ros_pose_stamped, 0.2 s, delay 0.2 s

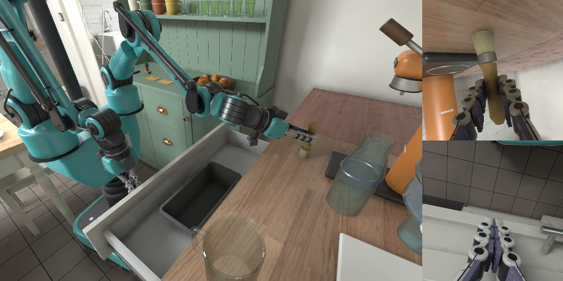R 398 -186 813, 17 -3 -99, 19 98 0, 0. L 862 93 991, 75 51 -42, -56 83 0, 18. Camera 811 -479 1328, -35 74 -58, 91 42 -1
right_pose: {position: {x: 0.3982, y: -0.1859, z: 0.8127}, orientation: {x: 0.094, y: 0.992, z: -0.008, w: 0.086}}
right_gripper: {position: 0.0000}
left_pose: {position: {x: 0.8622, y: 0.0925, z: 0.9909}, orientation: {x: -0.247, y: 0.805, z: 0.160, w: 0.515}}
left_gripper: {position: 0.0185}

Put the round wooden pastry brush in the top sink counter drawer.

right_pose: {position: {x: 0.3982, y: -0.1860, z: 0.8127}, orientation: {x: 0.095, y: 0.992, z: -0.007, w: 0.086}}
right_gripper: {position: 0.0006}
left_pose: {position: {x: 0.8515, y: 0.0946, z: 1.0111}, orientation: {x: -0.255, y: 0.815, z: 0.151, w: 0.497}}
left_gripper: {position: 0.0004}
